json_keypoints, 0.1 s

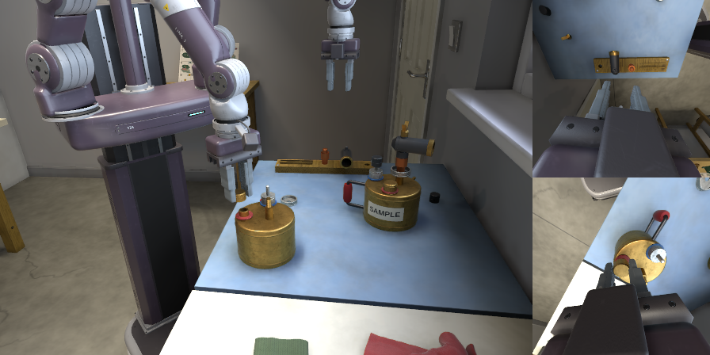R 414 18 148, 1 0 -100, 1 100 0, 28. L 268 458 271, 1 -1 -100, -85 -52 0, 39. Base. Camera 997 -320 486, -74 52 -42, 59 80 -5
{"right": {"points": [413.7, 17.8, 267.7, 414.0, -6.0, 147.6, 414.6, 42.1, 147.7]}, "left": {"points": [267.0, 459.3, 391.2, 242.9, 443.1, 271.2, 292.8, 473.7, 271.3]}, "base": [0.0, 0.0, 0.000]}

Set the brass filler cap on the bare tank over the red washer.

{"right": {"points": [416.1, 18.1, 265.8, 416.6, 8.4, 145.8, 416.8, 28.4, 145.9]}, "left": {"points": [266.8, 459.3, 391.3, 242.8, 443.1, 271.2, 292.7, 473.8, 271.3]}, "base": [-0.1, 0.0, 0.000]}
